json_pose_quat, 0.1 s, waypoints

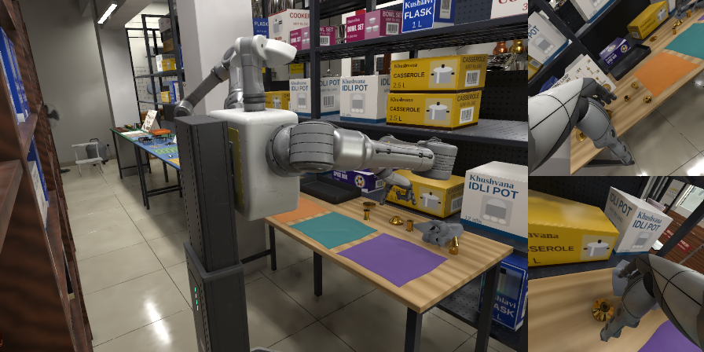R 668 37 92, 13 16 -98, 79 -61 0, 73, tips 9 -10 133, 16 112 134, 7 47 80, -11 43 72. L 100 652 269, 0 0 -100, -100 0 0, 104, tips 9 10 133, 25 -112 135, 7 -113 135, -11 -113 131. Base. Camera -331 -880 597, 40 87 -28, 90 -43 -6
{"right": {"position": [0.668, 0.037, 0.092], "rotation": [0.045, -0.893, -0.438, -0.095], "gripper": 0.073, "thumb": [0.009, -0.010, 0.133], "index": [0.016, 0.112, 0.134], "middle": [0.007, 0.047, 0.080], "ring": [-0.011, 0.043, 0.072]}, "left": {"position": [0.100, 0.652, 0.269], "rotation": [0.002, 0.707, -0.707, 0.000], "gripper": 0.104, "thumb": [0.009, 0.010, 0.133], "index": [0.025, -0.112, 0.135], "middle": [0.007, -0.113, 0.135], "ring": [-0.011, -0.113, 0.131]}, "base": [0.000, 0.000, 0.000]}

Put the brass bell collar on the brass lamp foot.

{"right": {"position": [0.666, 0.010, 0.092], "rotation": [0.048, -0.881, -0.461, -0.094], "index": [0.016, 0.113, 0.134], "ring": [-0.011, 0.043, 0.071]}, "left": {"rotation": [0.001, 0.707, -0.707, 0.000]}, "base": [0.001, 0.013, 0.016]}
